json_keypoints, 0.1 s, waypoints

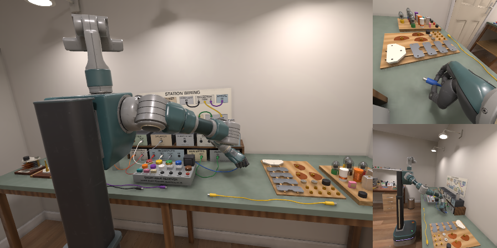R 568 -501 33, 34 -31 -89, -67 -74 0, 2, tips 18 34 105, 18 58 108, 7 44 63, -10 41 57, -21 41 51. Base. Camera -463 -386 529, 96 20 -21, 19 -98 -6
{"arm": {"points": [527.4, -464.7, 140.1, 575.1, -493.4, 33.2, 560.4, -509.6, 33.2], "thumb": [17.9, 34.2, 105.5], "index": [18.3, 58.0, 107.6], "middle": [6.5, 44.3, 62.9], "ring": [-9.5, 40.7, 56.6], "little": [-21.5, 41.1, 51.2]}, "base": [0.0, 0.0, 0.000]}

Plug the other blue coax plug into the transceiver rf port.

{"arm": {"points": [524.0, -428.9, 194.3, 579.3, -438.6, 87.7, 570.5, -457.3, 86.8], "thumb": [20.8, 50.2, 97.5], "index": [22.3, 42.0, 97.6], "middle": [6.5, 44.5, 62.6], "ring": [-10.5, 42.7, 55.6], "little": [-21.1, 40.9, 51.1]}, "base": [0.1, 0.0, 0.001]}
